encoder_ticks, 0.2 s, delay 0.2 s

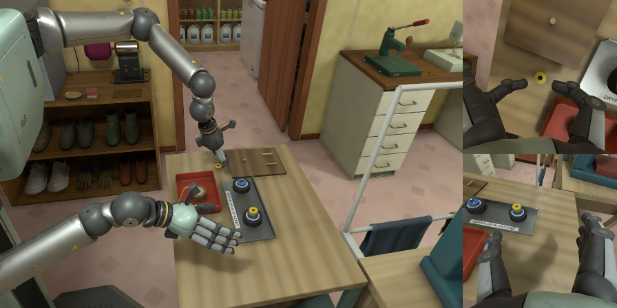R joints -19 6 -22 129 24 -45 68, 524 -144 124, 88 7 -47, 17 -97 17, 126, tips 0 -76 145, 23 74 147, 0 74 147, -23 74 147. L joints 88 32 -112 93 -66 -21 -107, 592 218 47, 27 14 -95, 24 -97 -7, 36, tips 0 27 129, 23 -102 129, 0 -26 131, -23 -102 129. Torso joints 830. Base. Camera 397 -691 769, 20 77 -60, 97 -22 4
1833,2113,1803,3513,2318,1536,2824,126,0,-76,145,23,74,147,0,74,147,-23,74,147,3045,2417,770,3103,1302,1807,833,36,0,27,129,23,-102,129,0,-26,131,-23,-102,129,830,0,0,2048

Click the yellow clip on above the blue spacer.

1833,2113,1802,3514,2319,1537,2824,126,0,-75,145,23,74,147,0,74,147,-23,74,147,3026,2414,761,3086,1325,1796,818,36,0,27,129,23,-102,130,0,-26,131,-23,-103,129,830,0,0,2048
